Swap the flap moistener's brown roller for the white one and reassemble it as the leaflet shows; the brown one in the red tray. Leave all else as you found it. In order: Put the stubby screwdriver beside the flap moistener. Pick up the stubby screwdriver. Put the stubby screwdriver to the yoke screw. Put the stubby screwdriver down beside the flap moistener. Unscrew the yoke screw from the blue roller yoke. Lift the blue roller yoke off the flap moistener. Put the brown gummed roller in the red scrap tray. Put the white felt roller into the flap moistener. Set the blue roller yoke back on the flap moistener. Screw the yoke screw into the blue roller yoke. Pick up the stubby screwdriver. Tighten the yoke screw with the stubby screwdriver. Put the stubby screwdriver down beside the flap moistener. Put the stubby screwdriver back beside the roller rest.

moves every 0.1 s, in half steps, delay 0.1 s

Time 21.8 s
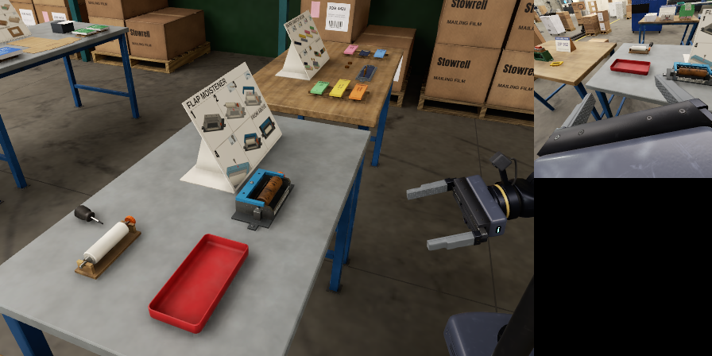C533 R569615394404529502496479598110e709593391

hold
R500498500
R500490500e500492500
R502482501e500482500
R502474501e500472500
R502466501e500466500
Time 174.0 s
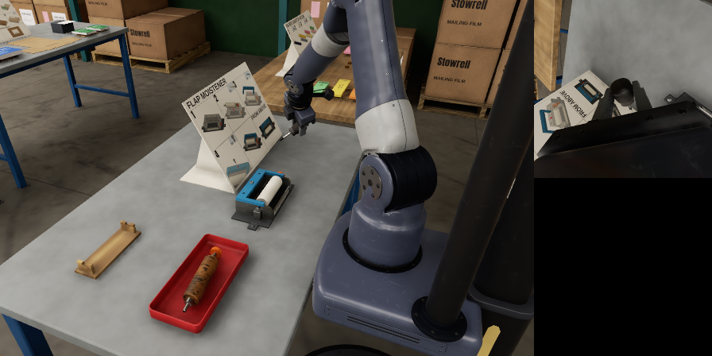C533 R525635530507585552549542424035e542520449

R471478462519474479500
R472478460518474481500
R472480460517474480500
R470484461518474478500
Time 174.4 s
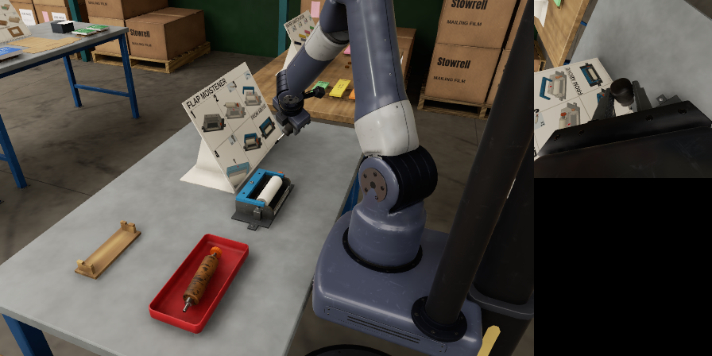C533 R518631521508576564569542441035e540517441

R468486460519472479500
R469488458518472481500
R469492458517474480500
R466496459517474480500
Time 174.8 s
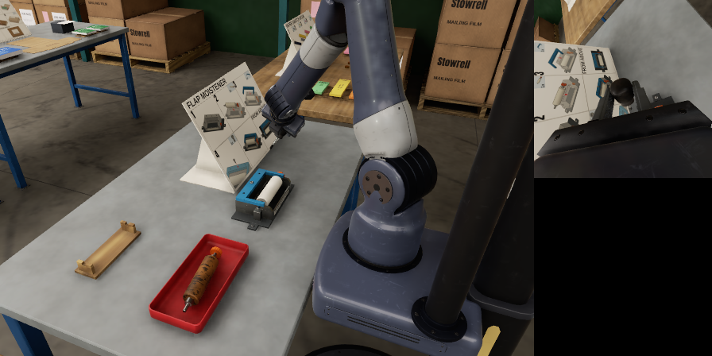C533 R511628511505565576587535465035e536516436

R466500459517474480500
R467502457518474478500
R467506457518474478500
R467508457517474480500
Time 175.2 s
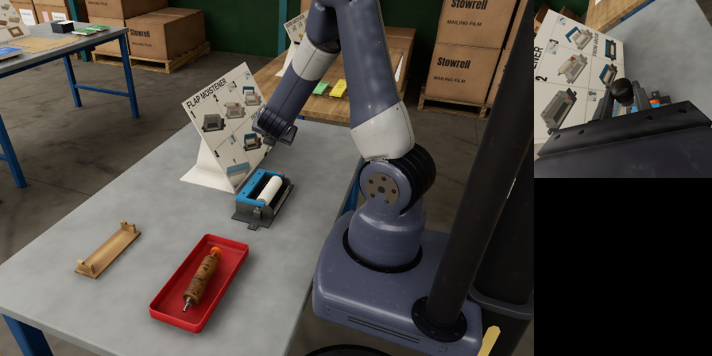C533 R504629503499556583596525484035e529518434

R469512458517474480500
R469514458518474481500
R468516460517474482500
R470516461516476481500
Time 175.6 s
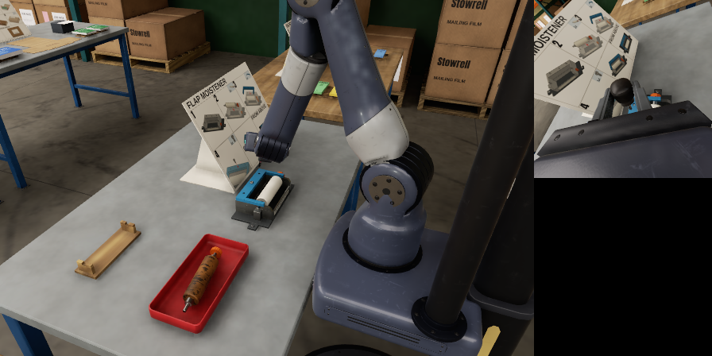C533 R497632494490545589599511506035e518522433

R479514469512480484500
R485510477509486489500
R490506485507490492500
R493504489506492494500
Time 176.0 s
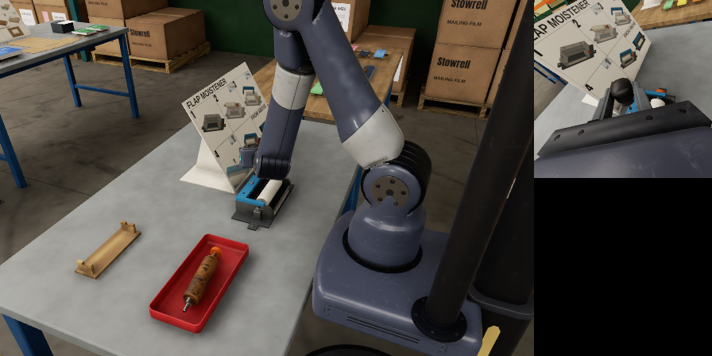C533 R494634489483540590598500518035e511527432

R496502495
hold
hold
hold
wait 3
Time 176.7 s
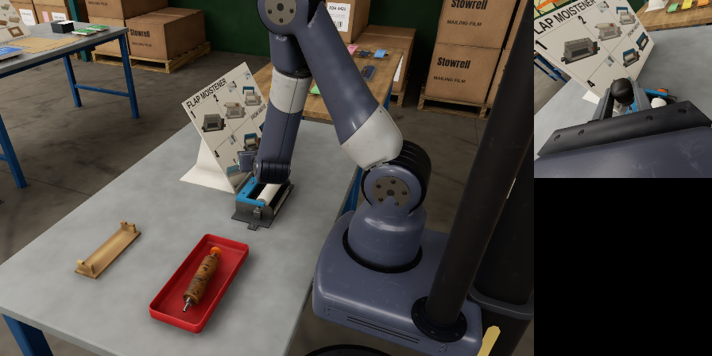C533 R493635488482539590598499520035e510527432

hold
hold
R504500500
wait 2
R502498501
hold
R500500500
R497510501
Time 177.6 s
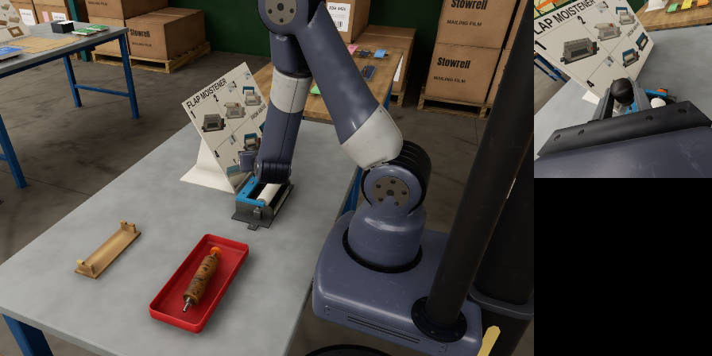C533 R493635488482539590598499520035e510528432

R492520502
R492520505
R497516505
R500512504
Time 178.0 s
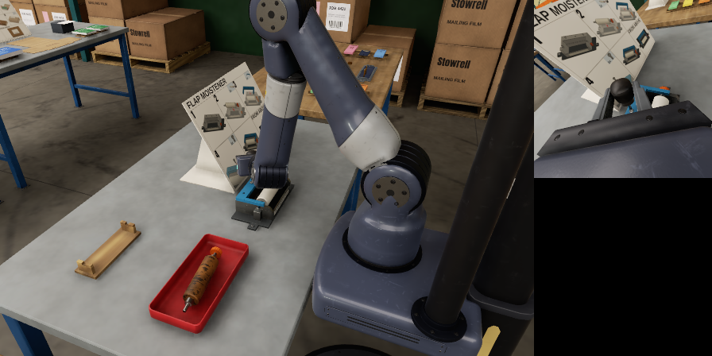C533 R492639489482539591598499520035e506531434

R501510503
R502508501
R503508499498502499500
R503508502498514499500
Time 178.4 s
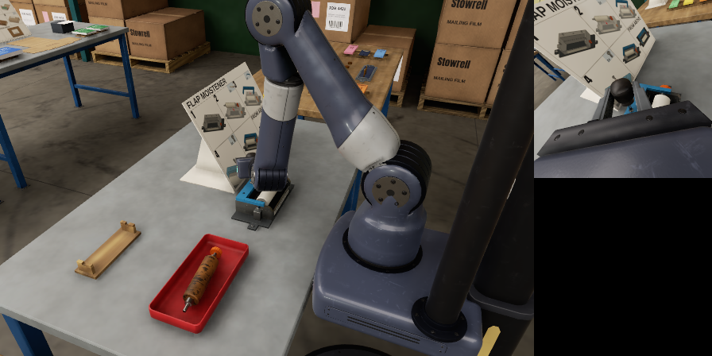C533 R492640489483538591598499519035e504533434

R503508502498526499500
R504506500498532499500
R506506501497534501500
R506506501497534501500
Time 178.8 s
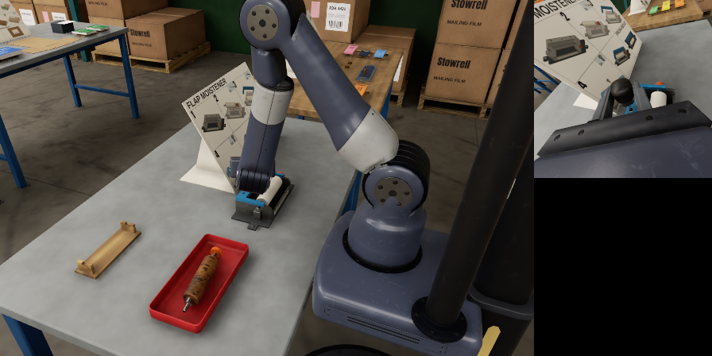C533 R492640489506538592600499494035e501534431

R507506500497534501500
R507506500499536502500
R507506500499538502500
R509506501497538501500
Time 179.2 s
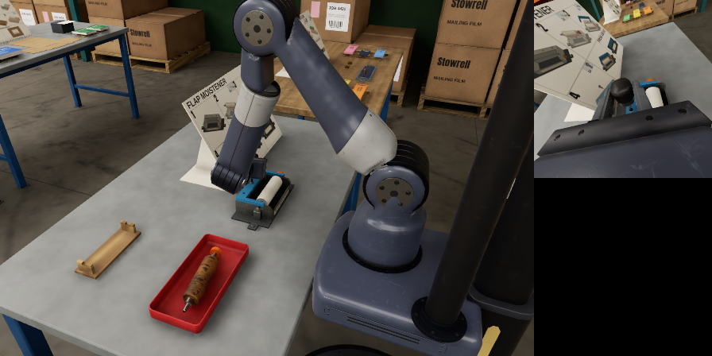C533 R492640489529538588595499469035e499536429

R510506499497536501500
R510506499499538502500
R510506499500538500500
R510506499498538499500
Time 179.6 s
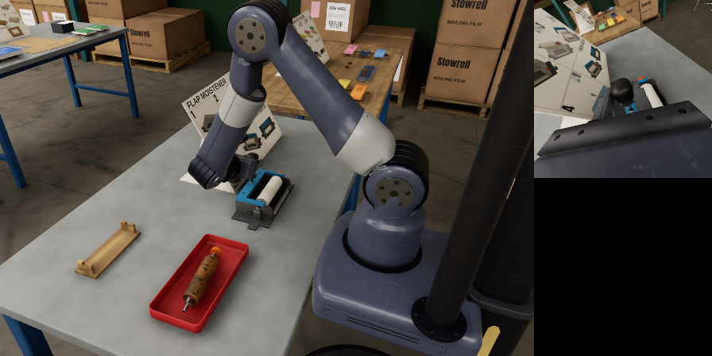C533 R492640489548538579586499449035e496539431

R510508499497538501500
R511508497497540501500
R511508497497540501500
R511508497498536499500
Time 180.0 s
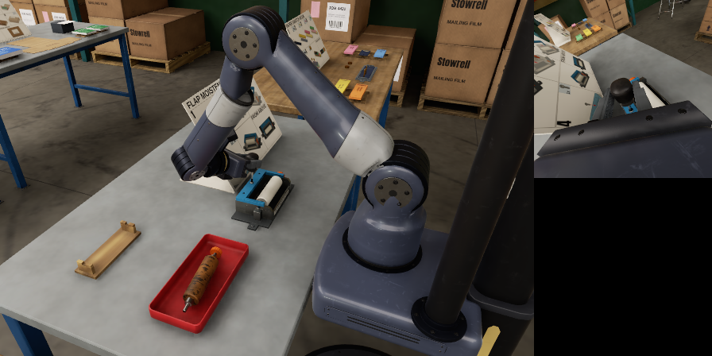C533 R493640489566539564570500429035e494544435

R509506496498530499500
R508506498497520501500
hold
R508500498498504499500
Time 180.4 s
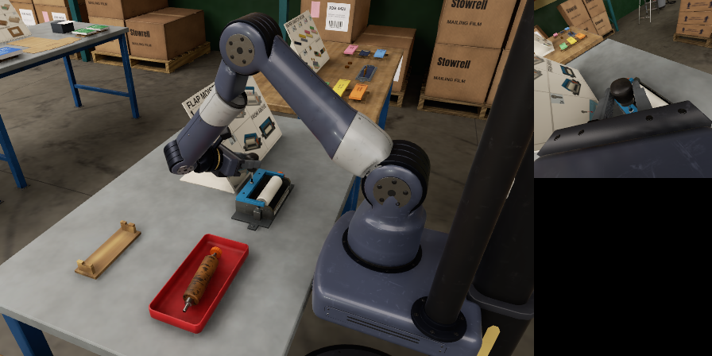C533 R493640488573539557561500421035e493546437

R508494498498500499500
R509488493498498499500
R509482489499498497500
R507480483
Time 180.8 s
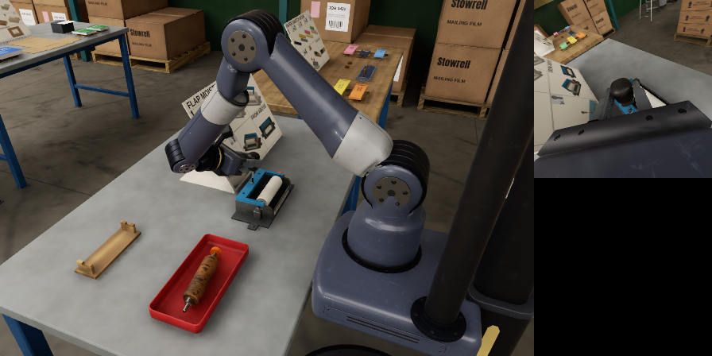C533 R494638487572539558563499422035e494544436

R507482481500498500500
R505488487
R503496495
hold
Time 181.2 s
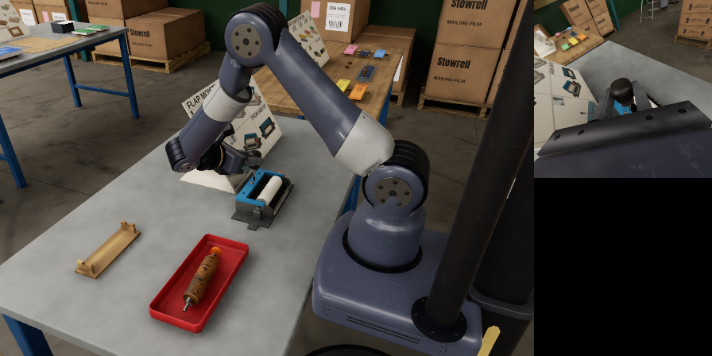C533 R495636485572539558563499423035e495541433

hold
R503486499500502504500
R505474503499504506500
R516468516498508515500
R526470531497514524500
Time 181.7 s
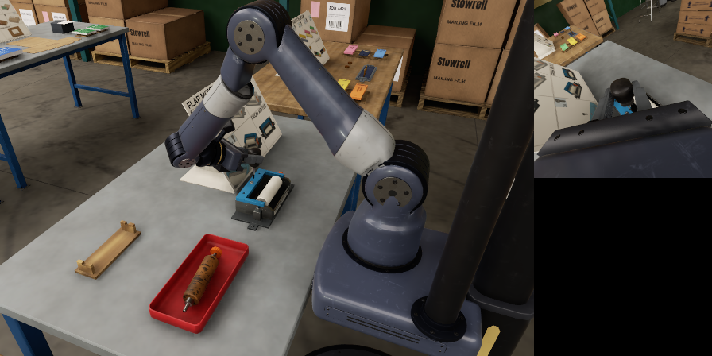C533 R495632486571543555561502421035e499537434

R538480546495518527500
R543494556496518530500
R546504560497518533500
R546510560495518532500
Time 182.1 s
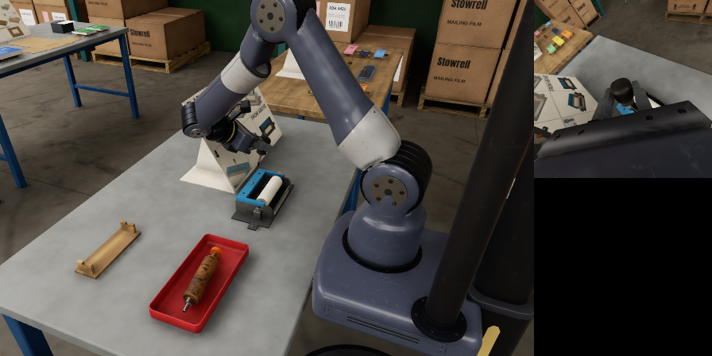C533 R503630496567558546550510414035e511530440

R544516559495518532500
R543518560497518533500
R542520558497518533500
R541520559495518532500
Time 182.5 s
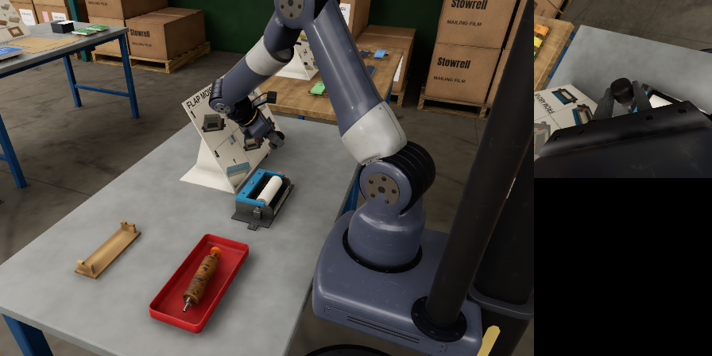C533 R512634509557575534533518407035e521528448

R540522558495518532500
R541524557495518532500
R541524557497518533500
R539524556497518533500
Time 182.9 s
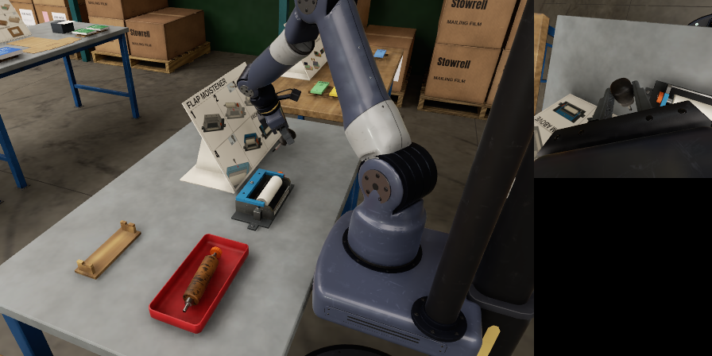C533 R520639521541588524515520403035e531528456

R538526557495518532500
R538528557495518532500
R536530556497518533500
R536530554497518533500
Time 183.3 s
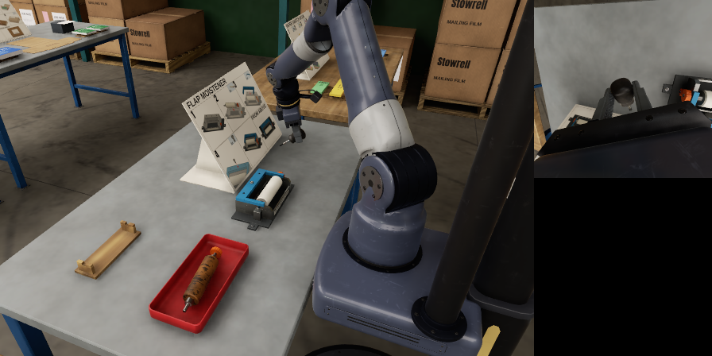C533 R529646536519597516494518402035e540533466

R536532554495518532500
R533534554495518532500
R532540552497518533500
R528544547497518533500
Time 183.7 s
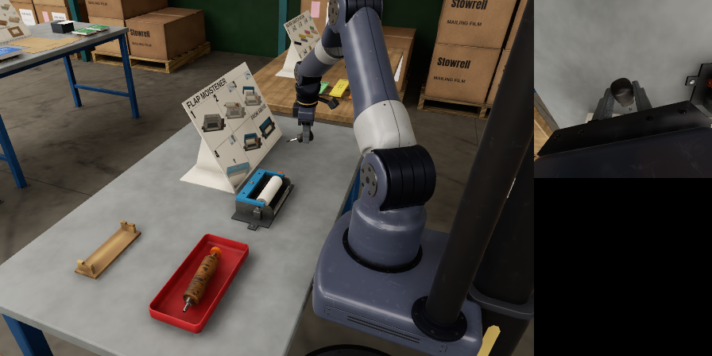C533 R536653546500599512479511403035e549541476

R521550538496518530500
R512552526498514527500
R506548510499510518500
R502540501
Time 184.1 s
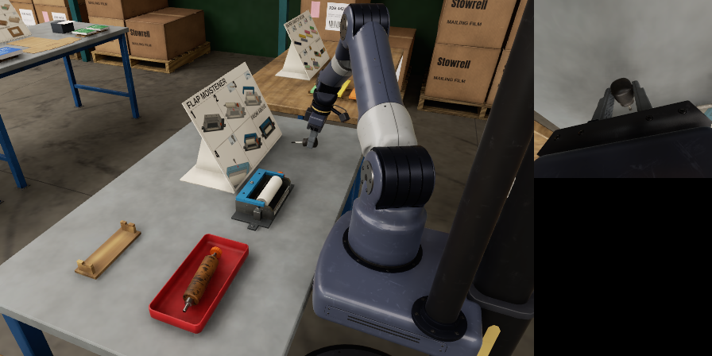C533 R540664554480597511465503406035e556551485

R499528497
R498516499
R499506497
hold
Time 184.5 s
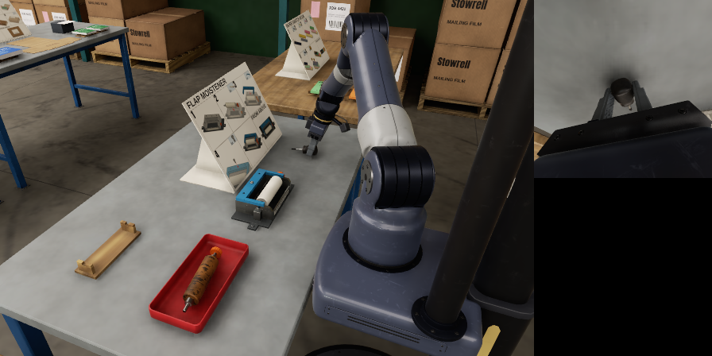C533 R540670554479597510464502407035e556554486

R501500498
hold
R501500498500500500515
hold
hold
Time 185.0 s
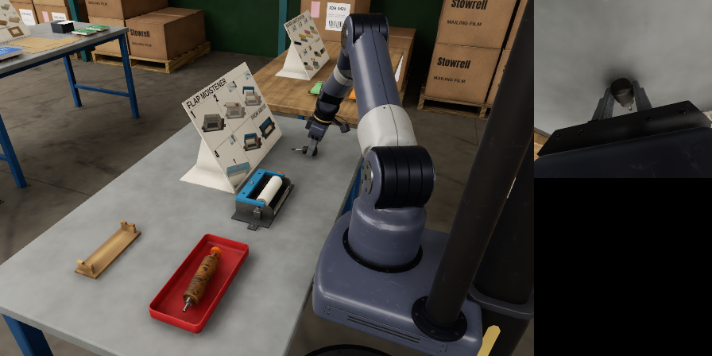C533 R540670554479597510464502407042e556554486

hold
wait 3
R499498497
R498498496
hold
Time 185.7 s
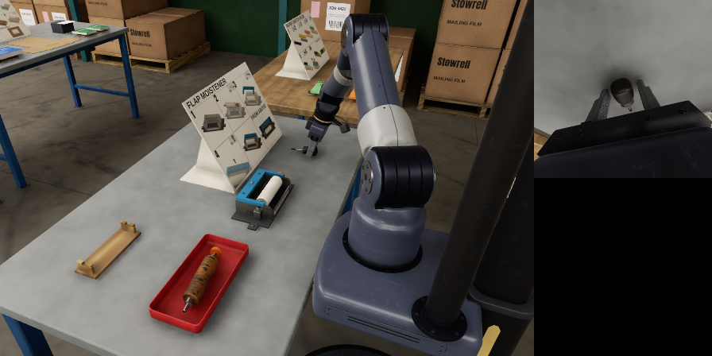C533 R540670554479597510464502407050e556554486

hold
hold
R501490498
R504480498
R508466495
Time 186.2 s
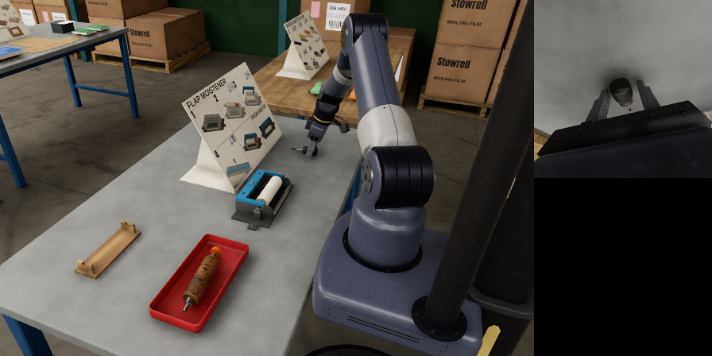C533 R540668554479597511464502407050e556552485

R510462492498500499500
R509466493495500488500
R505478496491500476510
R496486500488502470500
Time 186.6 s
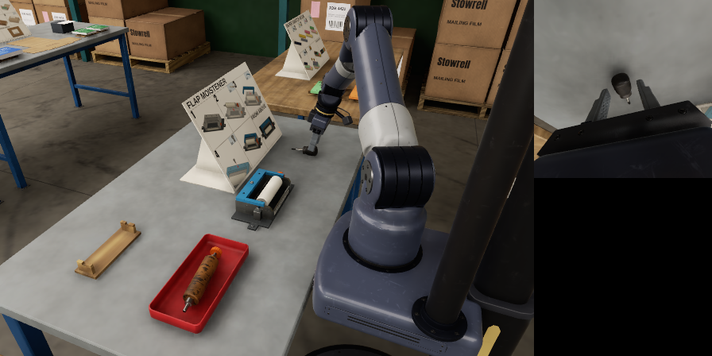C533 R542662553484598508465502407050e554549483

R492494502486502469500
R491498504487502467500
R491498504487502467500
R489496503487502467500
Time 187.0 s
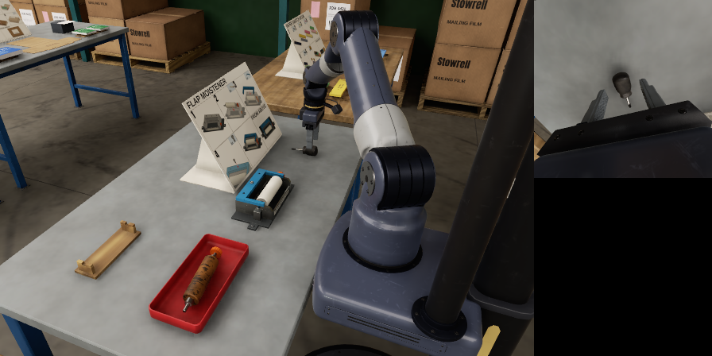C533 R540660554511599497464501407060e546555486

R489496503487502467500
R489496503487502467500
R489494503486502469500
R489492503488502470500
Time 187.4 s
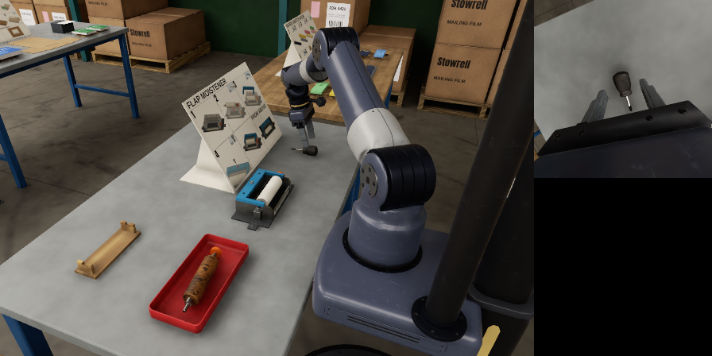C533 R537660555534593486463500407060e537567489

R492492502490502473500
R493494500491500480500
R497494498494500487500
hold
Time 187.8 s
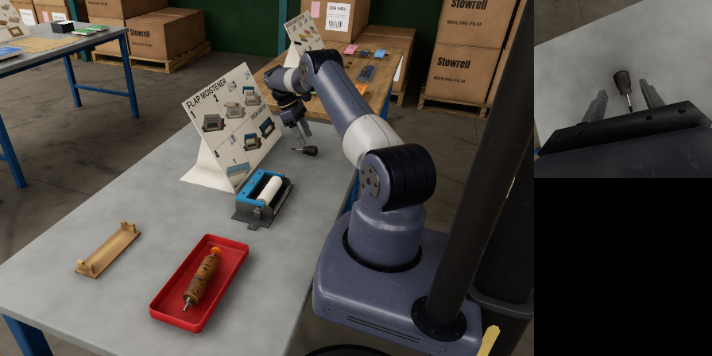C533 R536659555548585480462500407060e532578491

R501498498499500497500
hold
hold
hold
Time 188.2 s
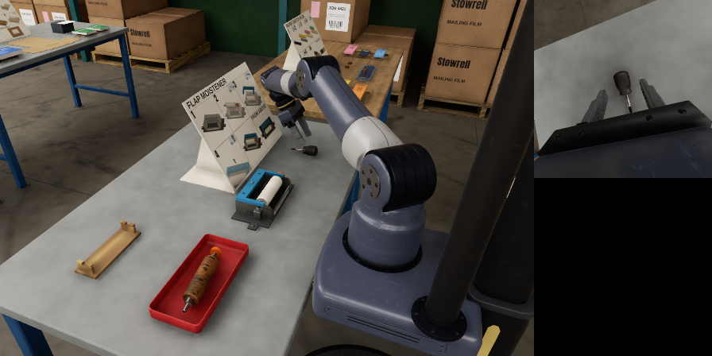C533 R536659555549585480462500407060e532579492

R510516494
R520534493
R526542492
R523540493
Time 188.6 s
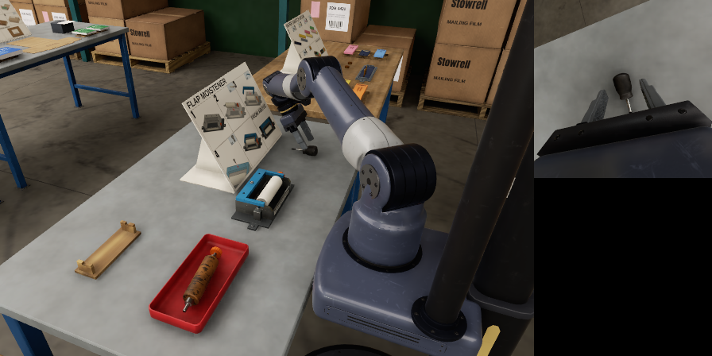C533 R539665554549585480462500407060e533580492

R518530492502498501500
R513520494
hold
hold
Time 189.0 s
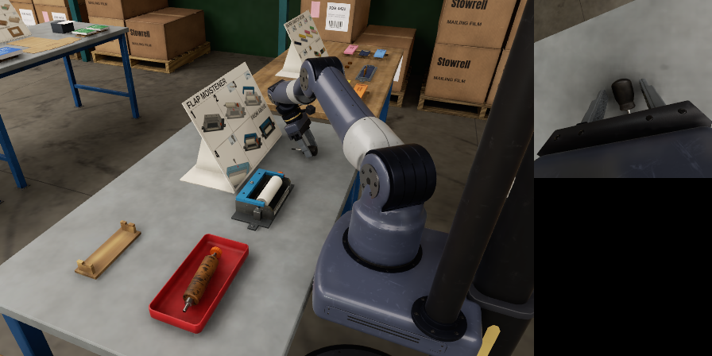C533 R542670553549585480463500407060e535580493

R501498498500500500460
R501498498500500500460
R501498498500500500460
R501498498500500500460
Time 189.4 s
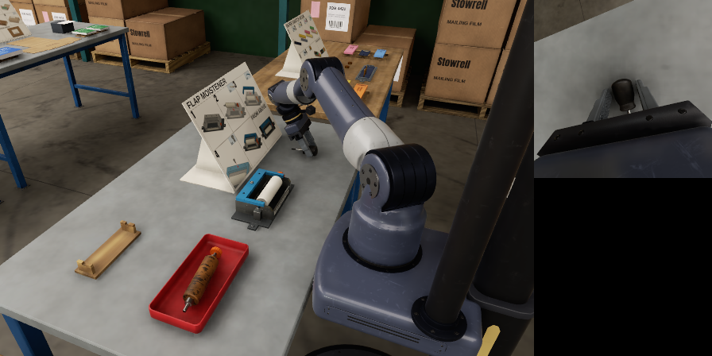C533 R542670553549585480463500407035e535581493

R501498498500500500462
hold
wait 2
R501490498
R501478498
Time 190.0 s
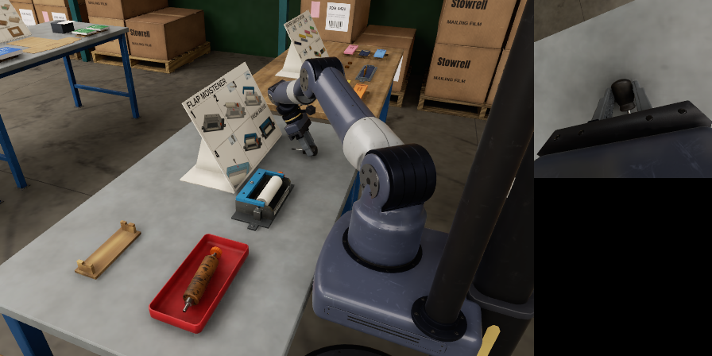C533 R542669553549585480463500407035e535580493

R499458495500494500500
R496442491500484500500
R487426478500474500500
R479416464500466500500
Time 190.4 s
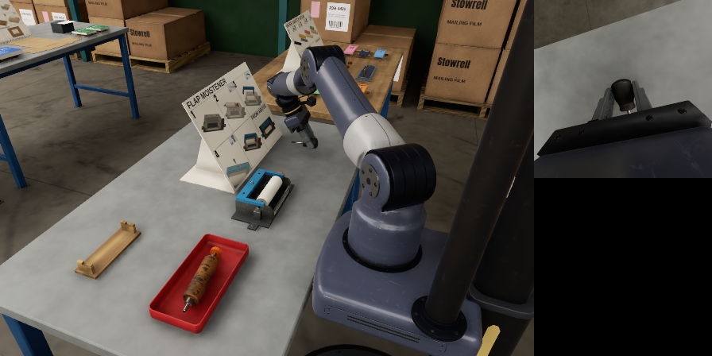C533 R540656551552585488477500403035e534568489

R470416452500462500500
R467422446500462500500
R460428442500460500500
R456432441500462500500
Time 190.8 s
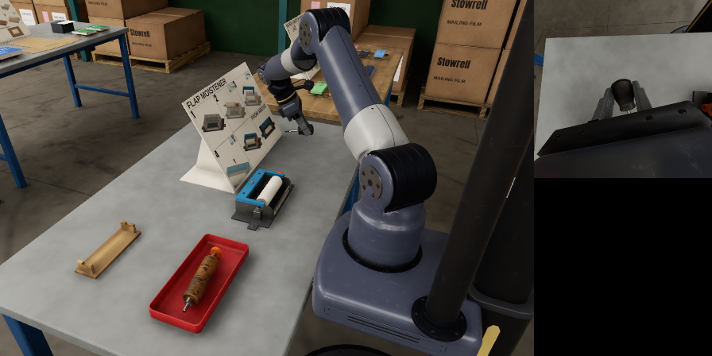C533 R533641541553585502503500400035e531545474

R451438438498462499500
R446444438498462499500
R443448436500462500500
R440452437500462500500
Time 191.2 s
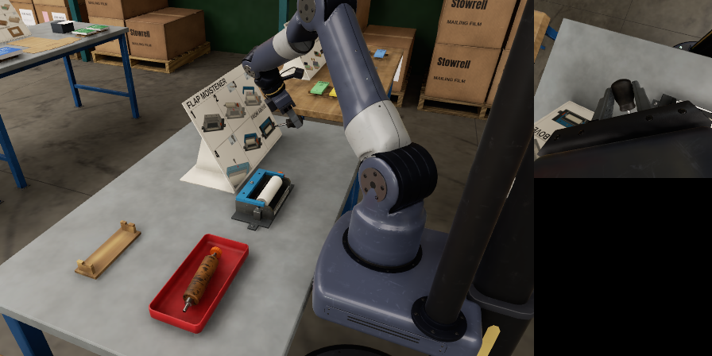C533 R521629527550585517532500405035e529530458

R436456439500462500500
R432460439500462500500
R427466438500462500500
R426470440498462499500
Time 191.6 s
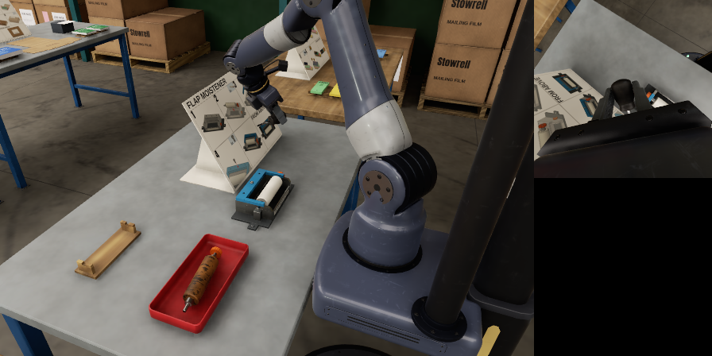C533 R504619513543584533561500420035e528522444

R422474440497460501500
R420478443499462502500
R417484444500462500500
R415488447500462500500
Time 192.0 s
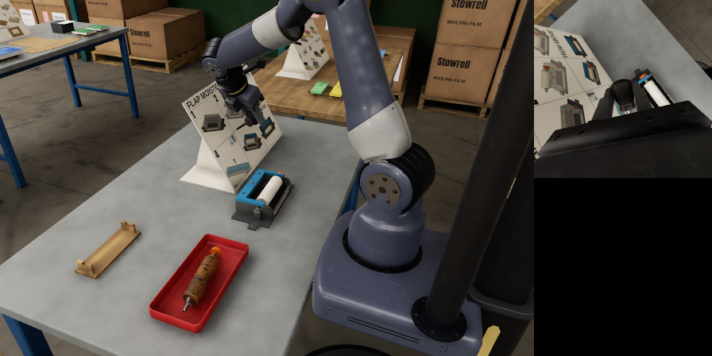C533 R489616502533584542579500439035e526519434

R410494449499462502500
R409498453499462502500
R408504455500460500500
R408506455500460500500
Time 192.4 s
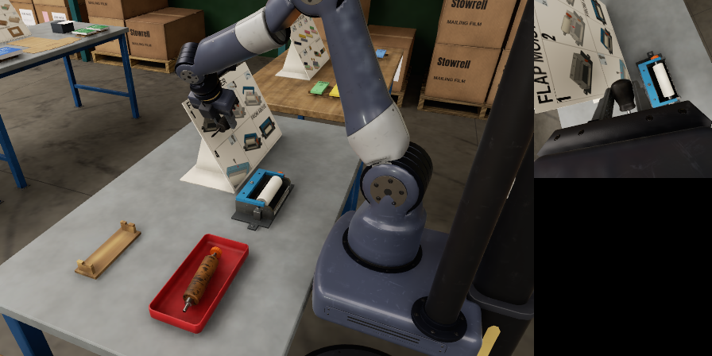C533 R469615491520584550593500464035e521520428

R406510458499462502500
R405514460499462502500
R405520464500460500500
R404522466500460500500
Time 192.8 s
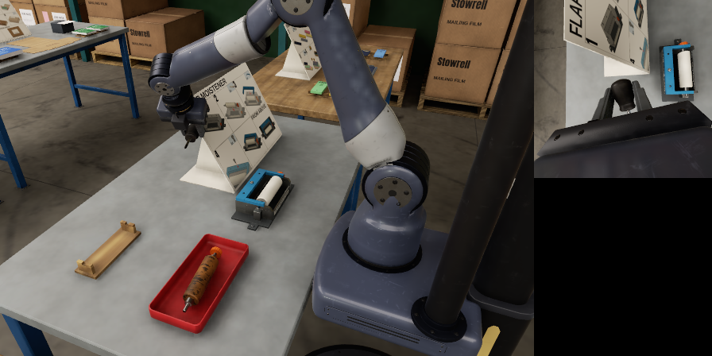C533 R445619482503585553600499496035e513524425

R406526467499460502500
R404530469499460502500
R405534472499462502500
R406536474500462500500
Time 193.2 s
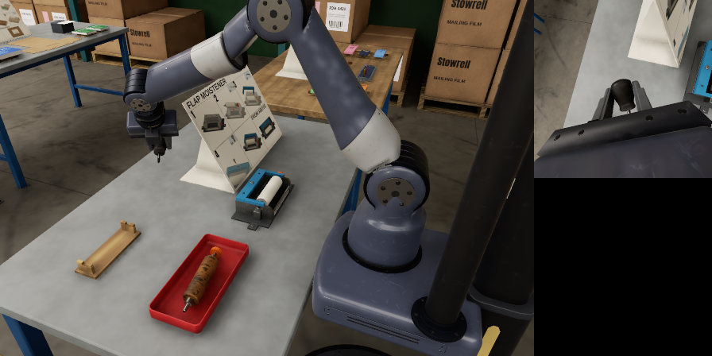C533 R427625476489585552598500522035e503531424

R408540475500460500500
R408544475499460502500
R412546480499460502500
R412550483499460502500
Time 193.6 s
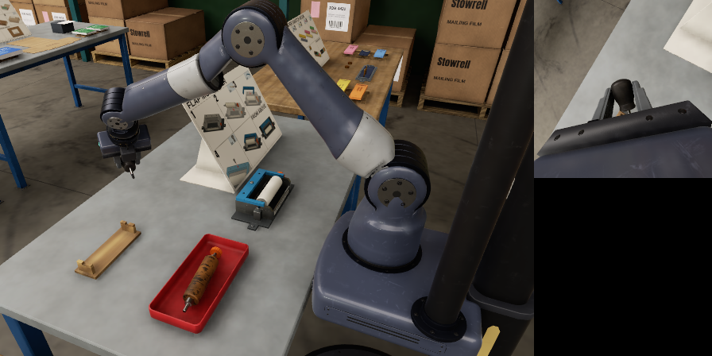C533 R406635470475585546587499549035e492542425

R415554482499460502500
R417558483499460502500
R422564486499462502500
R430570489499462502500
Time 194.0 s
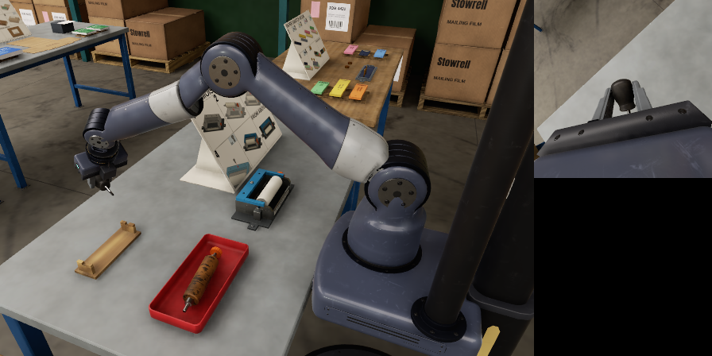C533 R386650466461585535567500575035e482557427

R442576491501462503500
R456576495501464503500
R476566497500476500500
R493552500500488500500
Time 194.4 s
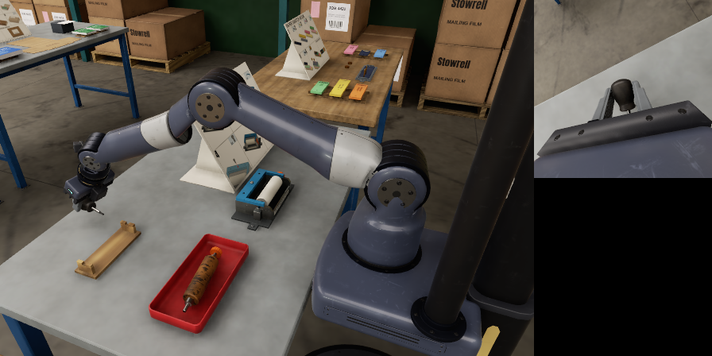C533 R378665464454585526549499587035e476572430

R501534503
R502520504
hold
R503500502
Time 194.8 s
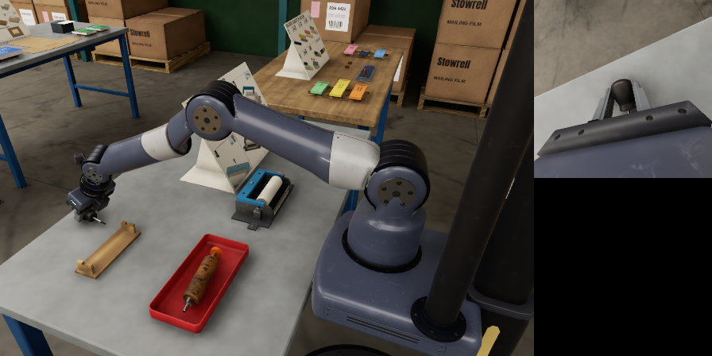C533 R377669465454585526548500588035e475576430

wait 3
R503498499
R504498500
R505498499
R504498500
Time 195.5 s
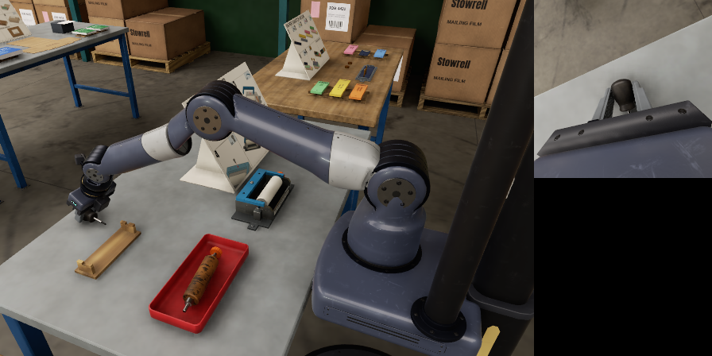C533 R378670465454585526548500588035e476576430

hold
hold
R502498501500500500519
hold
hold
